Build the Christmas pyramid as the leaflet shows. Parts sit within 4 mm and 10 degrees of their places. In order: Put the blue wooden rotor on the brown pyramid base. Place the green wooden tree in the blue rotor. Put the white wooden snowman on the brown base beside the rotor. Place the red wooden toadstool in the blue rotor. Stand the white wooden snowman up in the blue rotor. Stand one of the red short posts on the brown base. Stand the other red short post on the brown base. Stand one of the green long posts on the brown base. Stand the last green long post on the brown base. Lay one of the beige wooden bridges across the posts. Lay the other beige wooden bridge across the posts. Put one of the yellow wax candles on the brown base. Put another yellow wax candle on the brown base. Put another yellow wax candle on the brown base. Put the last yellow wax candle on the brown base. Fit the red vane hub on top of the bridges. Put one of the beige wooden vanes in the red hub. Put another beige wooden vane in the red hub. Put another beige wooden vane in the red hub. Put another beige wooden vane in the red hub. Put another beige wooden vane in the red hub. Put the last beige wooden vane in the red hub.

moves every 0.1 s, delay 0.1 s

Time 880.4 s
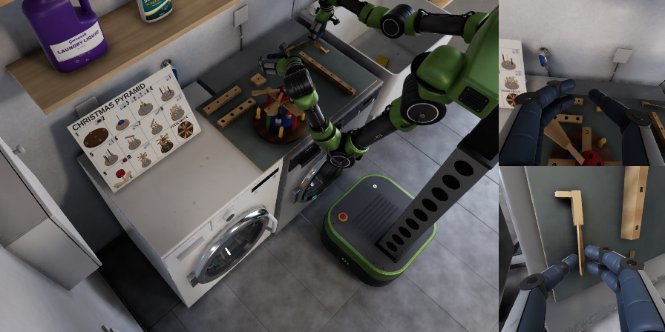C559 R579830620472588462437453438003t500490646i512511647m488510647e646762571 L518756510437542566572500569017t500518645i512483647m488484647e588803447

Rt500501500i500499500m500499500
Rt500506496i500495497m500495497
Rt500513493i500490495m500490495
Rt500517491i500487494m500487494
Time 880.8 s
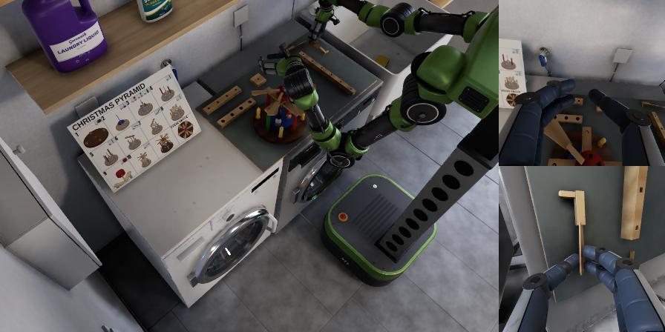C559 R579830620472588461437453438000t500492645i512508647m488508647e646761571 L518756510437542566572500569017t500518645i512483647m488484647e588803447

Rt500515492
R501497499m500487494
R502490499t500514493
R501480497500499501500i500488494
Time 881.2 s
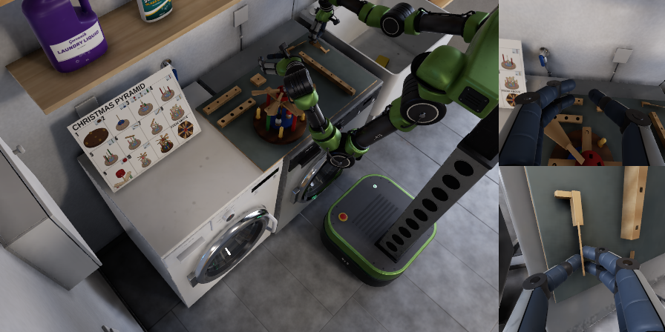C559 R579830620472588461437453438000t500494644i512508646m488508646e646761571 L518756510437542566572500569017t500518645i512483647m488484647e588803447

R497469490497498506500
R491461480493496512500
R483458466488495517500
R475457454485495521500
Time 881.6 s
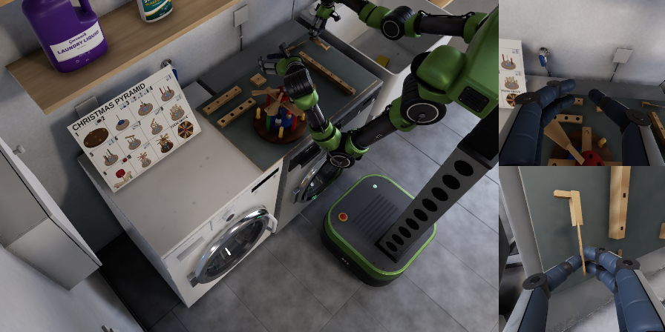C559 R578823618469586459440449438000t500494644i512508646m488508646e647765570 L518756510437542566572500569017t500518645i512483647m488484647e588803447

R469459445483495523500
R466462440482495525500
R464465438481496525500
R463467437480496526500
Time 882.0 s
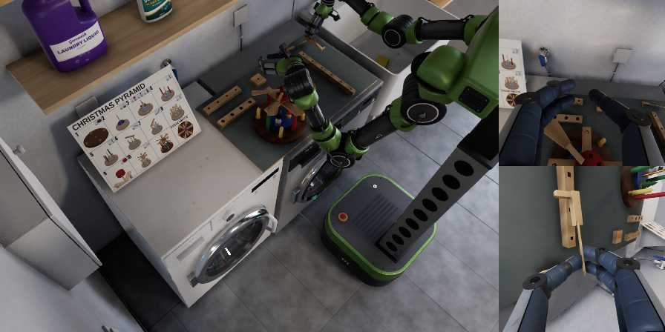C559 R569810603454569445457428446000t500494644i512508646m488508646e650772566 L518756510437542566572500569017t500518645i512483647m488484647e588803447

R462469436480497526500
R462470436480498526500
R461470435480498525500
R461471434479498525500
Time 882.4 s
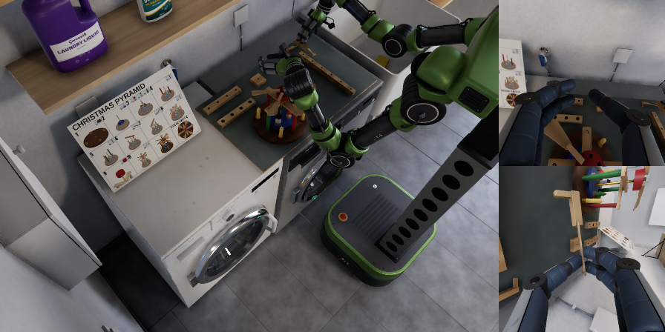C559 R555799581440539430483408463000t500494644i512508646m488508646e651780558 L518756510437542566572500569017t500518645i512483647m488484647e588803447

R460472434479498525500
R460472434479499525500
R461472434480499524500
R461472434480499523500
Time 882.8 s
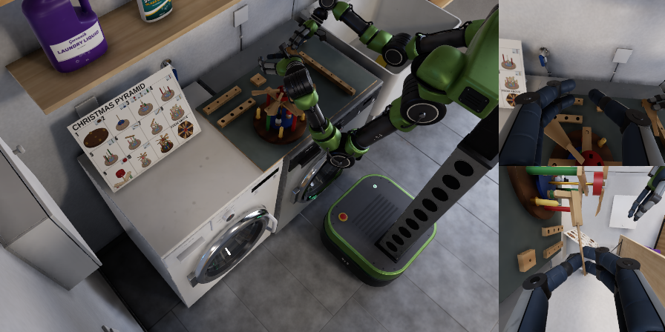C559 R543789560436507424509402484000t500494644i512508646m488508646e650784550 L518756510437542566572500569017t500518645i512483647m488484647e588803447

R462473434480498522500
R463473434479498521500
R465474437480498519500
R468477442481498517500
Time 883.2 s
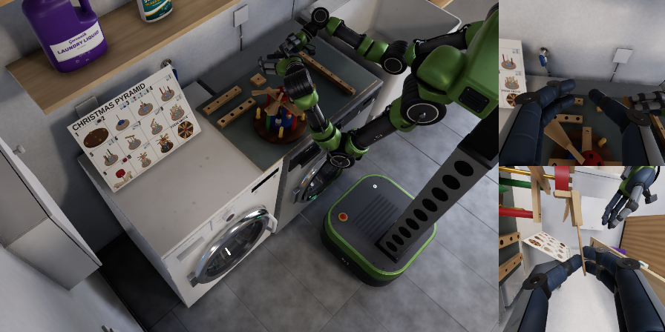C559 R531780540440476424531405506000t500494644i512508646m488508646e647785542 L518756510437542566572500569017t500518645i512483647m488484647e588803447

R474483452484499514500t500513494m500486493
R482491464487499510500
R490502478492500507500
R496509489
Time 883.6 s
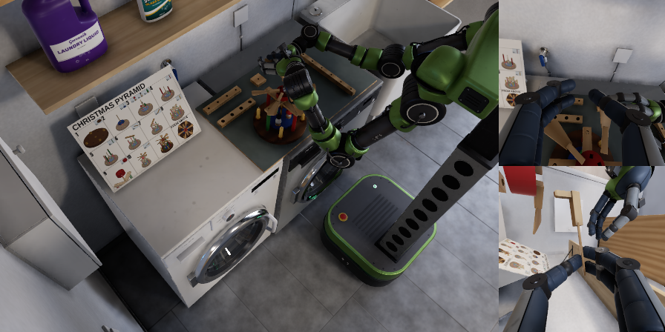C559 R524775526445457429543412521000t500494644i512508646m488507646e643783538 L518756510437542566572500569017t500518645i512483647m488484647e588803447

R499510495498500502500
R501507498
hold
hold
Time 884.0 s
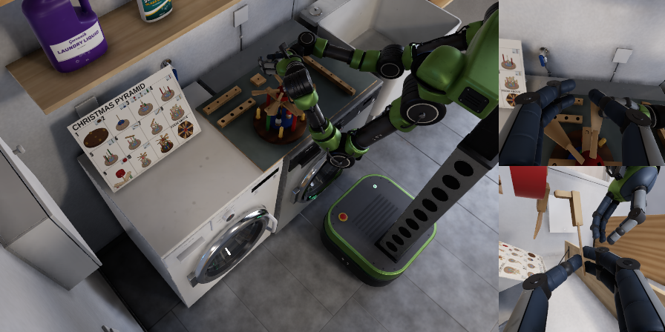C559 R522778523447452430546414524000t500494644i512508646m488507646e641782537 L518756510437542566572500569017t500518645i512483647m488484647e588803447

hold
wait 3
R503499501
hold
hold
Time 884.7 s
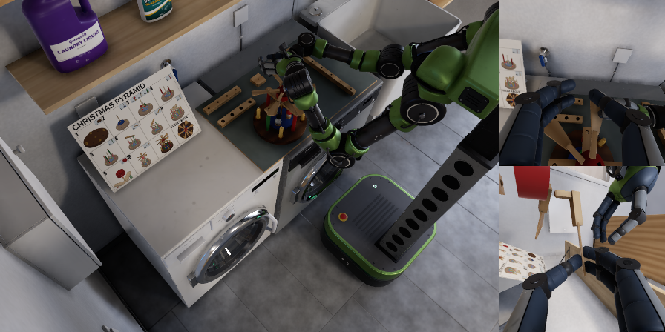C559 R523778524447452430546414524000t500494644i512508646m488507646e641782537 L518756510437542566572500569017t500518645i512483647m488484647e588803447

hold
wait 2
R501500499499499501500
R501502499498498501500
R501504499
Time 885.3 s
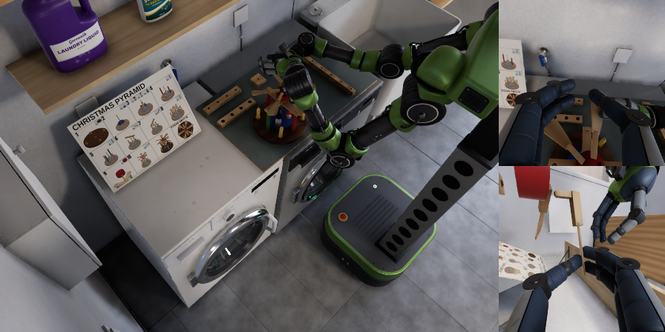C559 R523778524447451430546415525000t500494644i512508646m488507646e641782537 L518756510437542566572500569017t500518645i512483647m488484647e588803447

R501506500
R502506500
R502506500
R502507500
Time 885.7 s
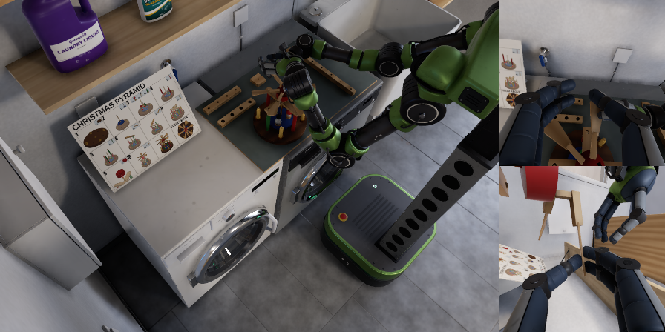C559 R522780523448450430546415527000t500494644i512508646m488507646e640780537 L518756510437542566572500569017t500518645i512483647m488484647e588803447

R502507500
R502507501
R502507501
R502506501
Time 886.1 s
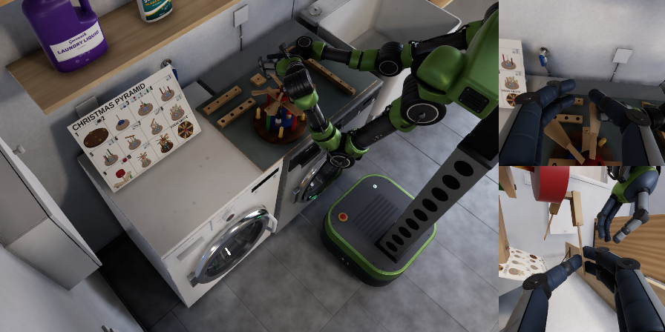C559 R523783524449450430546415527000t500494644i512508646m488507646e639779538 L518756510437542566572500569017t500518645i512483647m488484647e588803447

R502507501
R502506501
R502505501
hold
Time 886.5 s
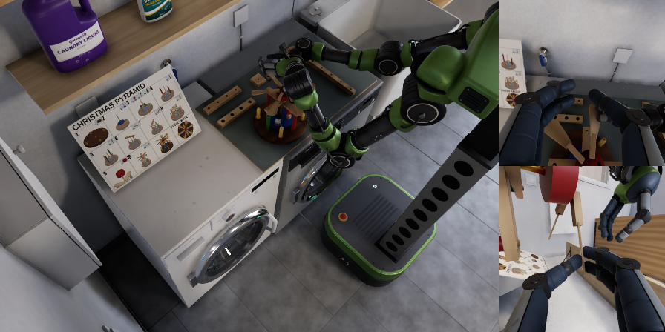C559 R523785524448450430546415527000t500494644i512508646m488507646e639779538 L518756510437542566572500569017t500518645i512483647m488484647e588803447

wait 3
R502499500t500511495i500488495m500487494
Rt500505498i500495498m500494498
Rt500499500i500501500m500501500
R503499500t500498500i500502500m500502500
Rt500497500i500503500m500503500
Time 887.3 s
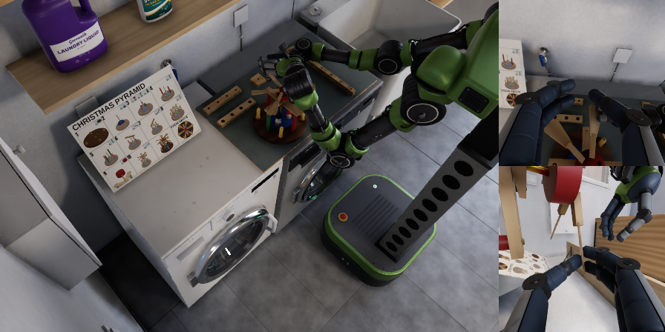C559 R522786524448450430546415527000t500493645i512508647m488508646e638778538 L518756510437542566572500569017t500518645i512483647m488484647e588803447

R503500501t500497500i500504500m500504500
R506502505t500493500i500506500m500506500
R511505511t500493500
R516509517t500494501i500504500m500504500
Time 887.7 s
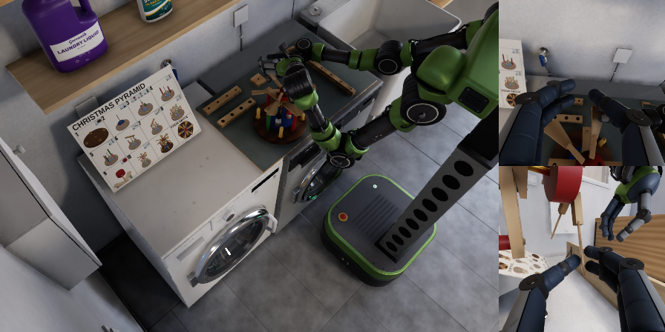C559 R523786525448450430546415527007t500489645i512512647m488512646e639778538 L518756510437542566572500569017t500518645i512483647m488484647e588803447

R521510521
R526507525
R531501529
R539494536
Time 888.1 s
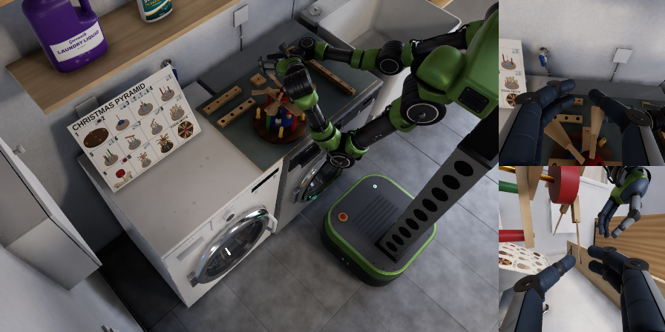C559 R529789532448450430546415527016t500483646i512516647m488516646e644783541 L518756510437542566572500569017t500518645i512483647m488484647e588803447

R546490542
R548488543
R546488540
R538491532
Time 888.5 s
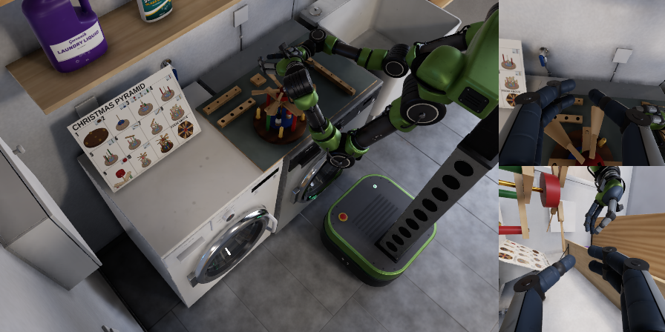C559 R540787542448450430546415526016t500483646i512516647m488516646e652788544 L518756510437542566572500569017t500518645i512483647m488484647e588803447

R529493523
R518496514
hold
hold
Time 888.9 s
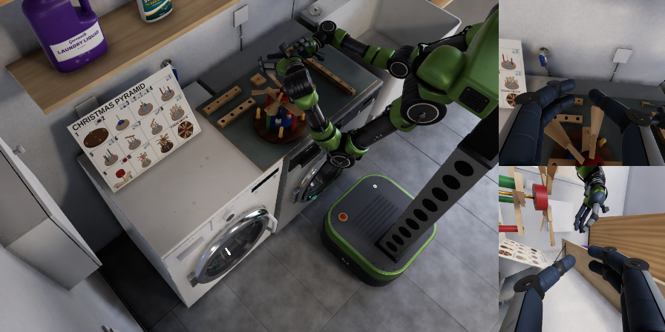C559 R550785552448450430546415527016t500483646i512516647m488516646e658791546 L518756510437542566572500569017t500518645i512483647m488484647e588803447

hold
R502499500
hold
R502498500
R502494500e499493501 L502494500e499494501
R502485499e499485501 L502485500e499486501
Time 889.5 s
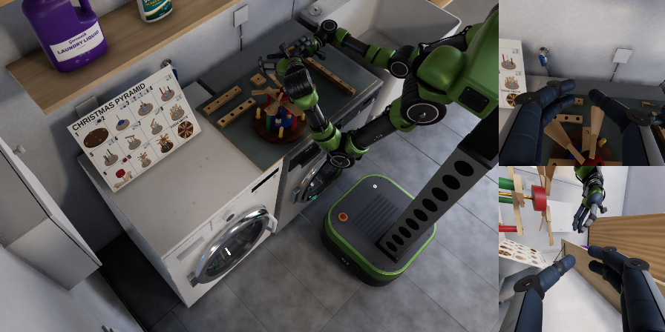C559 R550785552448450430546415527016t500483646i512516647m488516646e658791546 L518756510437542566572500569017t500518645i512483647m488484647e588803447

R501476499e499477501 L502476500e498477501
R501470499e499472501 L502470499e497472501
R502471499e498470501 L502471499e499471501
R502477500e498473501 L501476499e501475500
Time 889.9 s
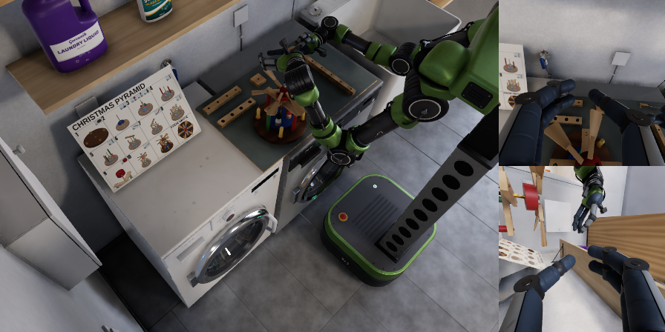C559 R550779552448450430546415527016t500483646i512516647m488516646e658787546 L518751510437542566572500569017t500518645i512483647m488484647e588798448

R502486500 L501486500
hold
hold
hold
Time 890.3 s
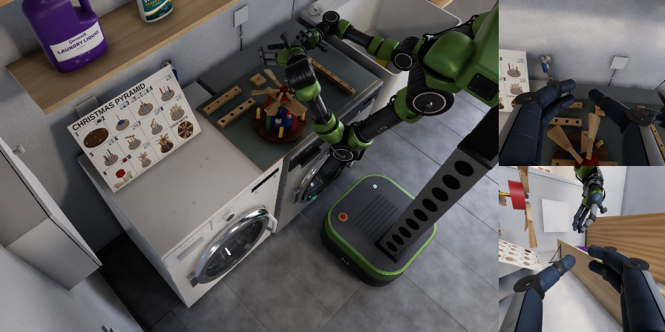C559 R550774552448450430546415527016t500483646i512516647m488516646e658780546 L518745510437542566572500569017t500518645i512483647m488484647e589792447

hold
hold
R506500507499502496500t500493500i500506500m500507500 L502490499
R511502516497505491500t500491500i500509500m500509500 L502483500
R516507528494509483500 L502477500
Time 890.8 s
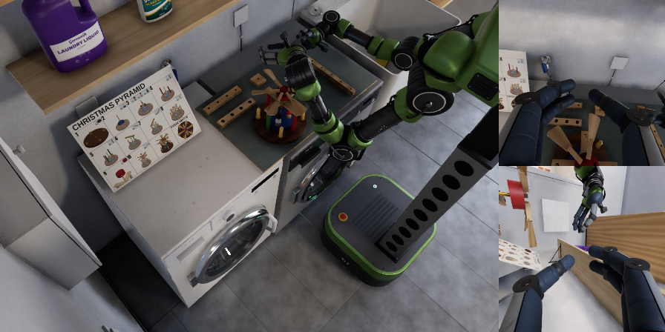C559 R550774553447451431545415527022t500480646i512519647m488519646e658780546 L518744510437542566572500569017t500518645i512483647m488484647e588792447

R518511536492513476500m500505500 L502477500
R518515542490516470500 L502483500
R516519544489518467500
R513523545489519466500
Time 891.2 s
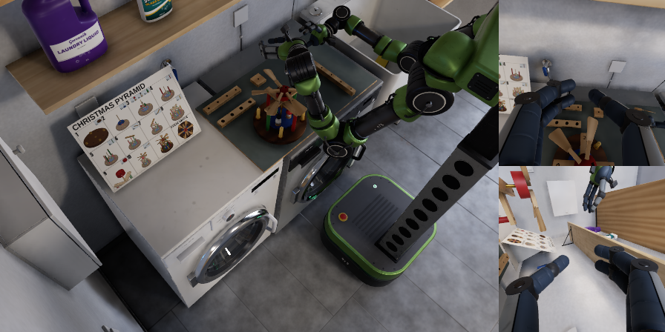C559 R555778566425464445522407530034t500474646i512525647m488525647e667786546 L518738510437542566572500569017t500518645i512483647m488484647e582789449

R512527545489519466500 L501497499500500500500
R511530545488518466500
R513533546488518466500
R514535546488518465500
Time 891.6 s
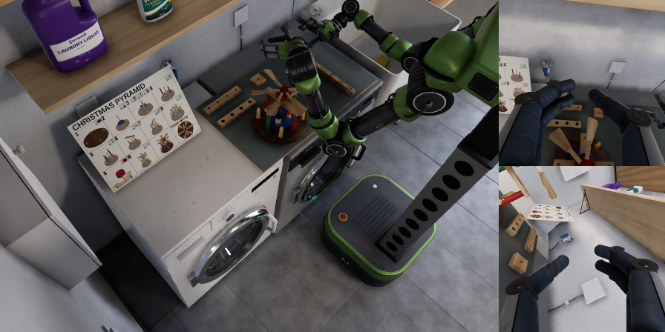C559 R557787578409486461498407537035t500474646i512525647m488525647e670787546 L518738510437542566572500569017t500518645i512483647m488484647e582789449

R517536546488518465500 L502499500
R519537545488518465500
R523539545488517465500
R526541546488517465500
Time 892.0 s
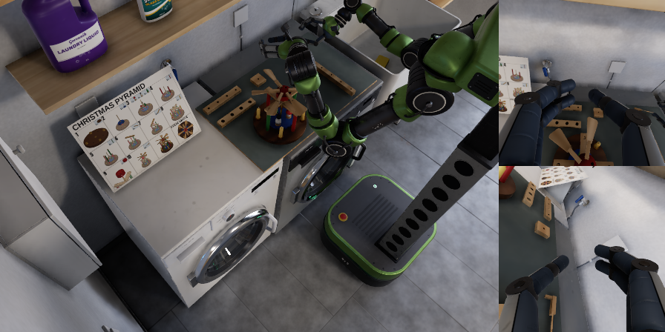C559 R561799593404518479474418551035t500474646i512525647m488525647e670785550 L518738510437542566572500569017t500518645i512483647m488484647e582789449

R529542545489517465500
R531541543489516466500
R531539539490515468500
R527533531492512473500
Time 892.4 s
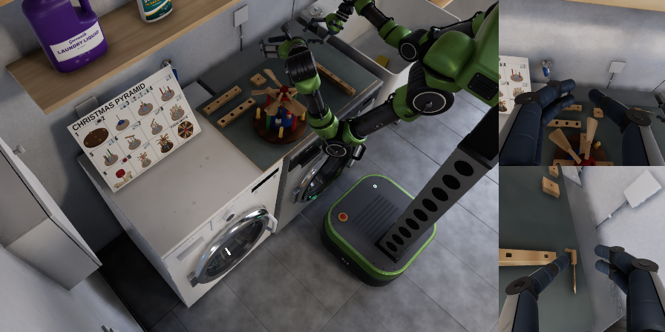C559 R570813607414550491457438566035t500474646i512525647m488525647e667780557 L518738510437542566572500569017t500518645i512483647m488484647e582789449

R519527523494510479500
R507520514496506487500
R498516507
R494510502
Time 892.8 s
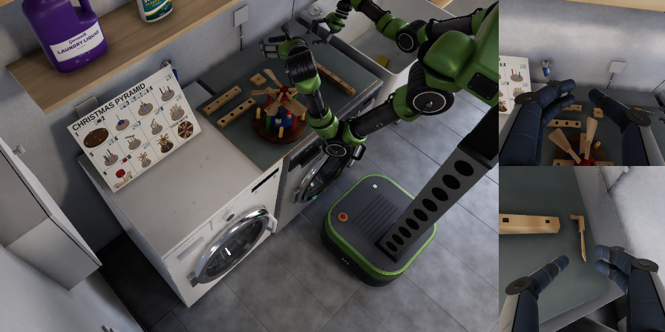C559 R575822614426567495452452574035t500474646i512525647m488525647e664774563 L518738510437542565572500569017t500518645i512483647m488484647e582789449

hold
hold
hold
hold
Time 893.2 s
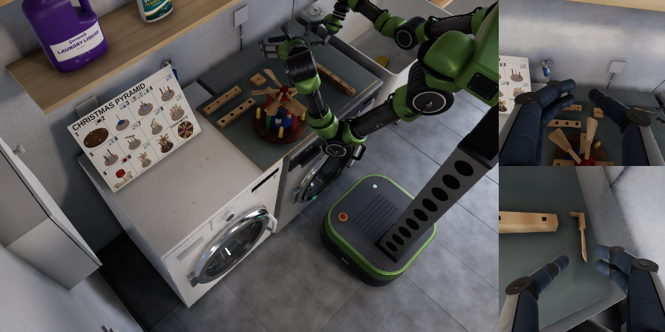C559 R573824615427568495452453574035t500474646i512525647m488525647e662772565 L518738510437542566572500569017t500518645i512483647m488484647e582789449

hold
hold
hold
R500499499
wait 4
R497503500t500505500i500495500m500495500
R493507501500500501500
R487512501t500506500i500495500m500495500
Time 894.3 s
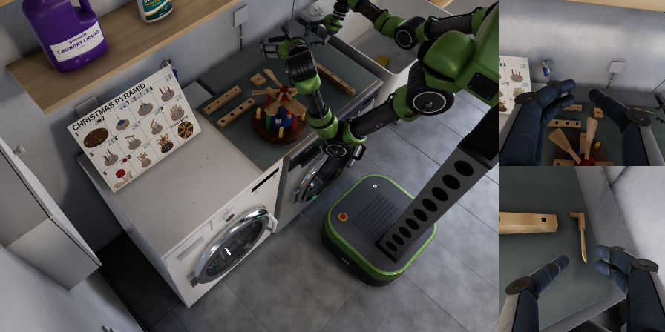C559 R573824615427568495452453574033t500474646i512525647m488525647e662771565 L518738510437542566572500569017t500518645i512483647m488484647e582789449

R484514501t500506500i500495500m500495500
R484513500t500505500i500495500m500495500
R487511500t500506500i500495500m500495500
R491507499t500506500i500495500m500495500
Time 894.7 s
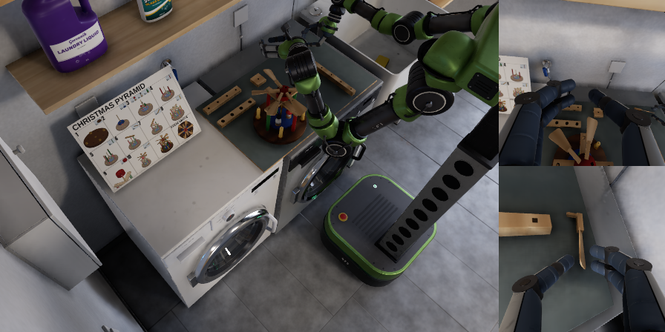C559 R567828615426567495452453574018t500482646i512518647m488518647e657765568 L518738510437542565572500569017t500518645i512483647m488484647e582789449

Rt500506500i500495500m500495500
Rt500506500i500495500m500495500
Rt500506500i500495500m500495500
Rt500506500i500495500m500495500
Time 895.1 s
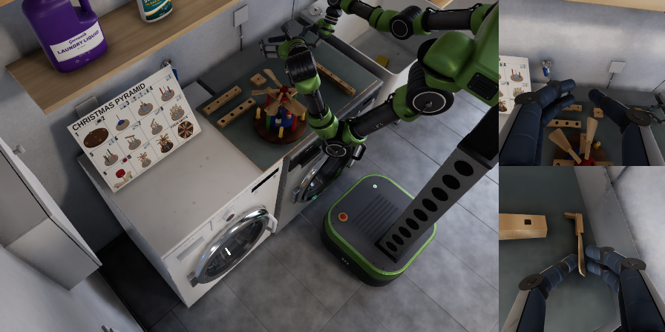C559 R566830615426567495452453574007t500489646i512513647m488513647e655763569 L518738510437542566572500569017t500518645i512483647m488484647e582789449

Ri500495500m500495500
R501499499t500501500i500494500m500498500
Rt500504498i500497499m500497499
Rt500511494i500493496m500493496
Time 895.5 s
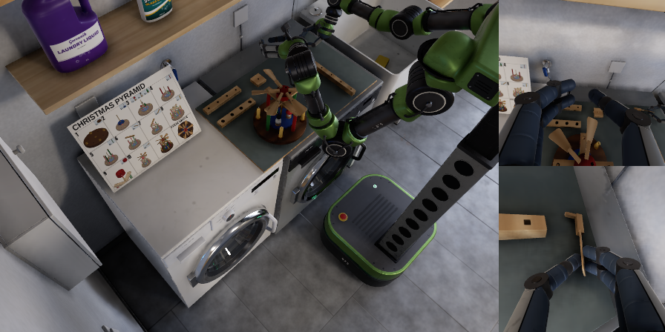C559 R566830615426567495452453574000t500492646i512509647m488510647e655762569 L518738510437542566572500569017t500518645i512483647m488484647e582789449

Rt500517491i500490494m500488494
Rt500518491i500488494m500487494
Rt500516491
Rt500515492i500487494
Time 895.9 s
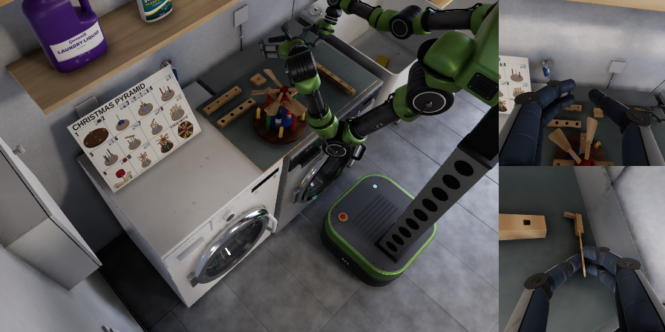C559 R565830615426567495452453574000t500495645i512508646m488509646e655762569 L518738510437542565572500569017t500518645i512483647m488484647e582789449

R503498498
hold
hold
hold
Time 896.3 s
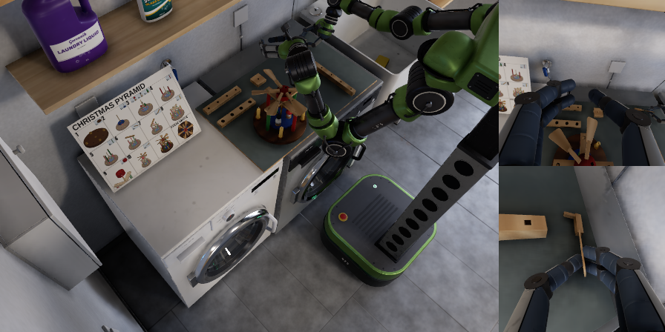C559 R566830615426567495452453574000t500495645i512508646m488509646e655763569 L518738510437542566572500569017t500518645i512483647m488484647e582789449

hold
R501492499
R500484498501499501500
R497476492503497504500
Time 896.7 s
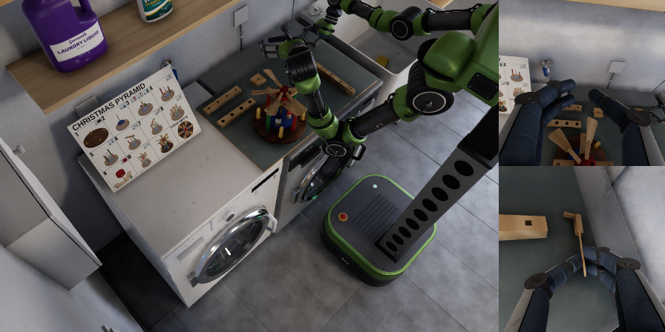C559 R566829615426567495452453574000t500495645i512508646m488509646e655763568 L518738510437542565572500569017t500518645i512483647m488484647e582789449

R493472483506495508500
R488467470510492515500
R484462457514488520500
R481458446518485525500
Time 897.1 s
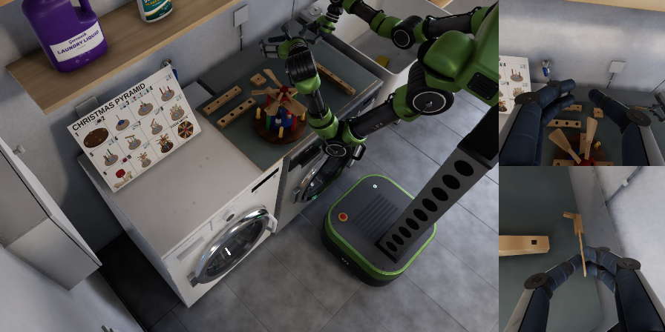C559 R563821610421561495453444568000t500495645i512508646m488509646e658770564 L518738510437542565572500569017t500518645i512483647m488484647e582789449

R481456440520484528500
R481456436521483530500
R483457434522483531500
R484459431522483532500
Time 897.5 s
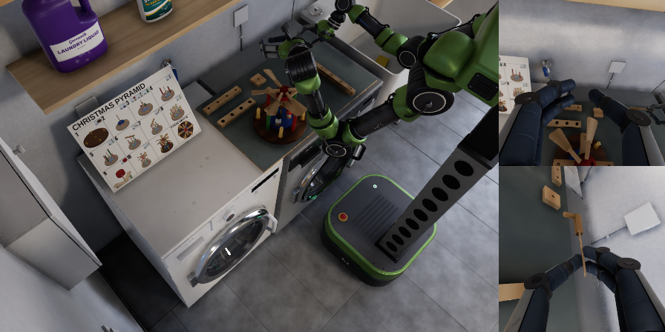C559 R556806590406534490465417544000t500495645i512508646m488509646e667785547 L518738510437542566572500569017t500518645i512483647m488484647e582789449

R485461430523484532500
R487462430523485532500
R488463429524486531500
R490464428524487531500
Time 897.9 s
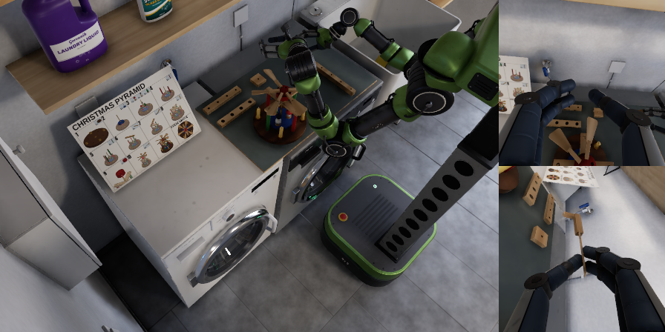C559 R551793568403505478491402518000t500495645i512508646m488509646e674792535 L518738510437542566572500569017t500518645i512483647m488484647e582789449

R491465428524488530500
R493466427524489530500
R494467428523490530500
R495469431522491528500
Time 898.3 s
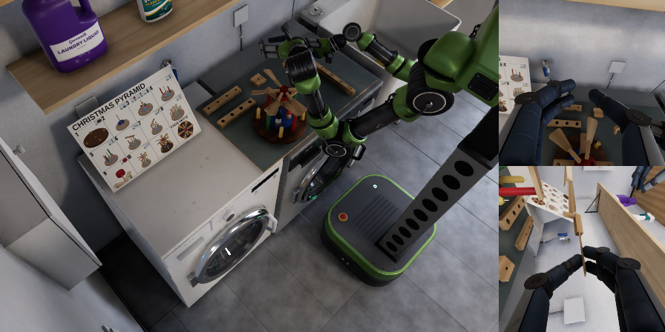C559 R548783546408482465521402494000t500495645i512508646m488509646e679796526 L518738510437542565572500569017t500518645i512483647m488484647e582789449

R496472437520492525500
R498480448516494520500
R499488461511496515500
R500500476
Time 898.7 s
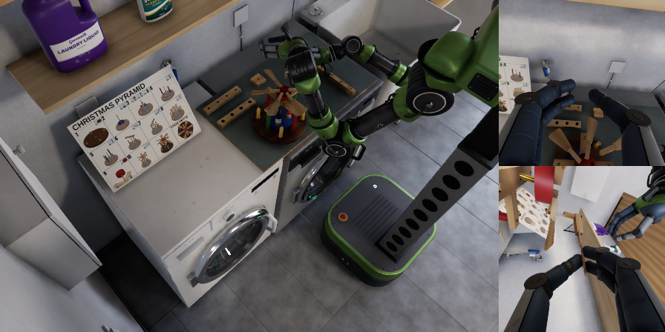C559 R547775528417469454544413479000t500495645i512508646m488509646e681797522 L518738510437542566572500569017t500518645i512483647m488484647e582789449

R501509488
R502510496
R502507499
hold
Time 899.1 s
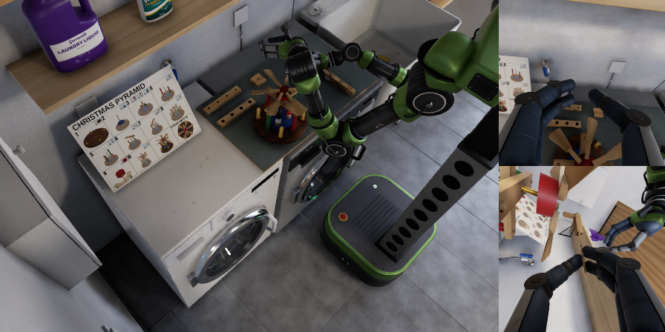C559 R547778525419467453548415478000t500495645i512508646m488509646e682797521 L518738510437542566572500569017t500518645i512483647m488484647e582789449

hold
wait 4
R501499501
hold
hold
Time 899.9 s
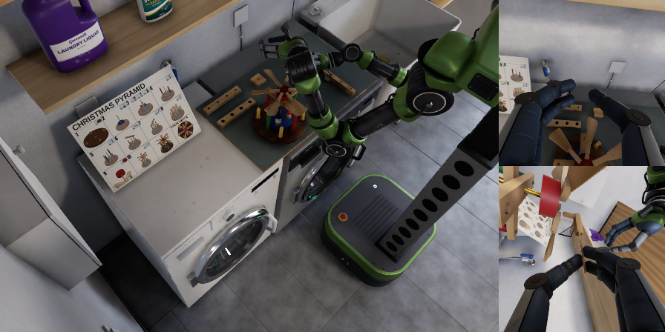C559 R547778525418467453548415478000t500495645i512508646m488509646e682797521 L518738510437542566572500569017t500518645i512483647m488484647e582789449

Rt500514493i500486493m500487494
hold
R502500500
hold
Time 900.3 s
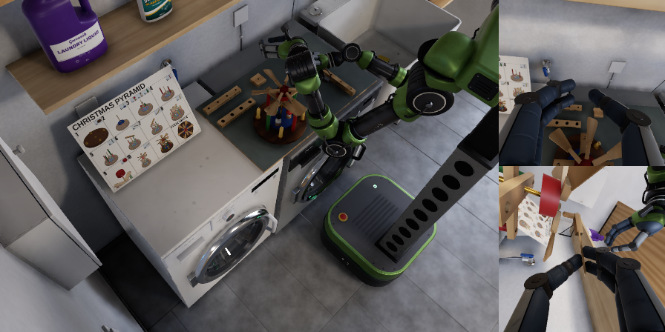C559 R547778525418467453548415478000t500494645i512508646m488509646e682797521 L518738510437542566572500569017t500518645i512483647m488484647e582789449

hold
R503500498499501501500
R504500497497502501500
R505500496
R504501497497501501500
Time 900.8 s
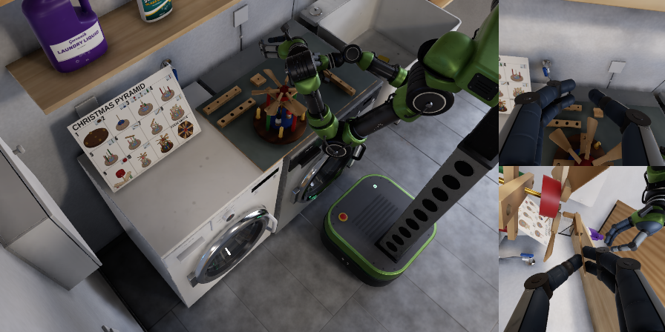C559 R548778525418465454548415479000t500494645i512508646m488509646e683798520 L518738510437542566572500569017t500518645i512483647m488484647e582789449

R503503498
R502505499
R502506500
R502506500
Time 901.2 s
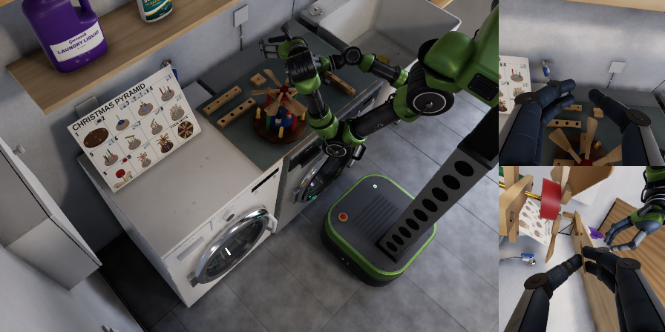C559 R548779524418464455548415480000t500494645i512508646m488509646e684798520 L518738510437542566572500569017t500518645i512483647m488484647e582789449

R501506500
R501506500
R501507500
R502506500
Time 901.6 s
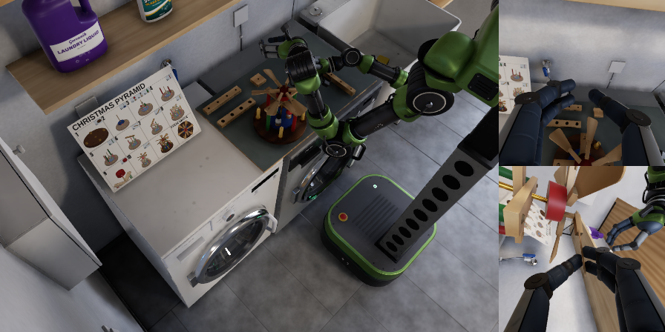C559 R548782524418464455548415480000t500494645i512508646m488509646e684798520 L518738510437542566572500569017t500518645i512483647m488484647e582789449

R502506500
R502506501
R501507501
R501507501
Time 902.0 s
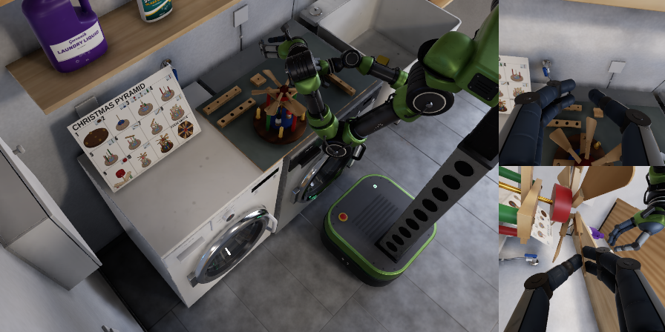C559 R548784524418464455548415480000t500494645i512508646m488509646e685798520 L518738510437542566572500569017t500518645i512483647m488484647e582789449

R501507500
R502506500
hold
hold
